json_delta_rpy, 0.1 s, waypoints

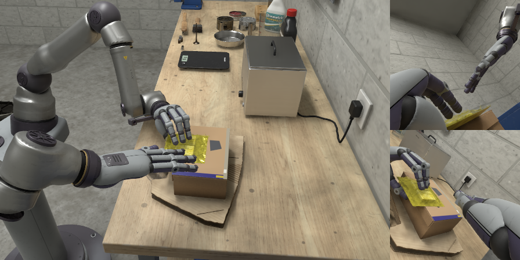R 680 -118 1017, 16 22 -96, 58 77 27, 34, tips 61 114 82, 34 160 104, 6 171 110, -22 160 106. L 654 78 990, 69 -60 -40, -29 28 -92, 45, tips 16 -19 137, 25 -80 138, 5 -81 138, -14 -79 133. Camera 975 -512 1536, -33 73 -60, 91 42 0

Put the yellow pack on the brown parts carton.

{"right": {"position": {"x": 0.6, "y": 0.3, "z": -0.8}, "rotation": {"roll": 0.1, "pitch": 0.0, "yaw": -0.3}, "thumb": {"thumb_x": 1.3, "thumb_y": -0.1, "thumb_z": -1.2}, "index": {"index_x": -0.1, "index_y": -0.1, "index_z": 0.6}, "middle": {"middle_x": 0.0, "middle_y": 0.4, "middle_z": 0.0}, "ring": {"ring_x": -0.1, "ring_y": -0.6, "ring_z": 0.4}}, "left": {"position": {"x": -0.9, "y": 0.4, "z": -0.4}, "rotation": {"roll": -0.4, "pitch": -0.6, "yaw": 0.2}, "grip": 0.32, "thumb": {"thumb_x": 1.0, "thumb_y": -7.7, "thumb_z": 0.9}, "index": {"index_x": 0.1, "index_y": 3.5, "index_z": 0.0}, "middle": {"middle_x": 0.0, "middle_y": 4.6, "middle_z": -0.3}, "ring": {"ring_x": -0.2, "ring_y": 2.0, "ring_z": 0.0}}}
